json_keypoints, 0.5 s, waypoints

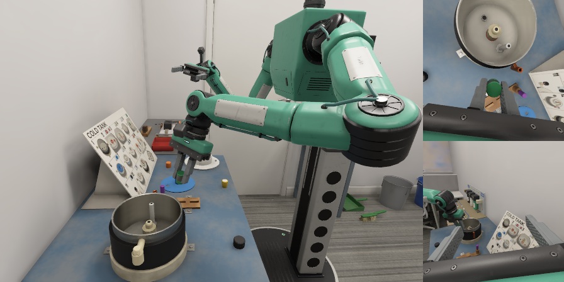R 535 -55 432, 44 89 -8, 88 -42 21, 110. L 518 376 170, 28 10 -96, 79 -59 17, 23. Base. Camera 466 941 471, -5 -95 -32, -100 4 4
{"right": {"points": [481.6, -162.3, 441.6, 477.3, -27.9, 418.2, 592.2, -82.3, 445.2]}, "left": {"points": [484.3, 364.2, 285.0, 534.4, 363.2, 173.9, 500.9, 388.4, 166.7]}, "base": [0.0, 0.0, 0.000]}

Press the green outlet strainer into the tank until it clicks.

{"right": {"points": [482.3, -162.4, 441.2, 478.0, -27.9, 417.9, 592.9, -82.4, 445.0]}, "left": {"points": [575.3, 471.0, 241.4, 592.7, 501.1, 126.1, 572.8, 505.4, 126.1]}, "base": [0.1, 0.1, 0.000]}
